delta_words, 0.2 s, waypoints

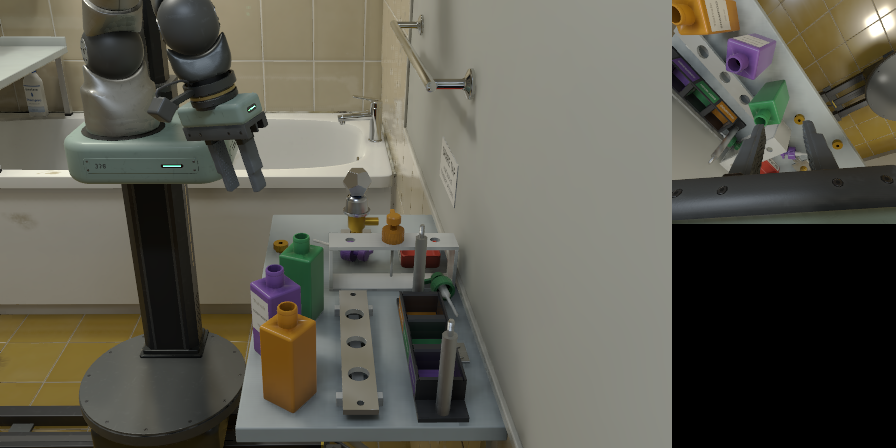R -128 343 842, 25 97 3, -84 20 51, 39. Camera 572, 0 44 90, 100 0 0

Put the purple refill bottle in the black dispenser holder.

R down 10 near 20 tipaway 5 cw 7 tipright 3
